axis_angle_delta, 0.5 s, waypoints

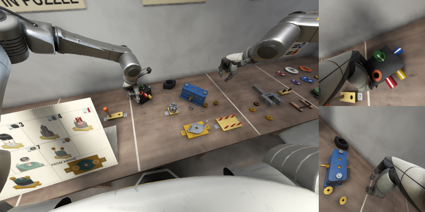R 533 -416 1018, 2 -15 -99, 99 14 0, 13, tips 15 30 134, 17 72 135, 7 47 80, -11 43 71. L 566 58 884, -36 -13 -92, -78 -51 38, 13, tips 15 -29 134, 17 -70 136, 7 -48 68, -11 -46 60. Base. Head -9 52. Camera 130 -14 1365, 61 -9 -79, -15 -99 0

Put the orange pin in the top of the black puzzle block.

right position: 0.0 0.0 0.0; gripper: 1.2; thumb: 0.0 0.0 0.0; index: 0.0 0.0 0.0; middle: 0.0 0.0 0.0; ring: 0.0 0.0 0.0
left position: -1.8 3.0 3.1; rotation: 0.24 -0.29 0.93 7.2; gripper: 1.3; thumb: 0.0 -0.1 0.0; index: -0.1 -0.1 0.0; middle: 0.0 0.1 0.6; ring: 0.0 0.2 0.9
base: 0.0 0.0 0.0
head: 0.0 -0.2
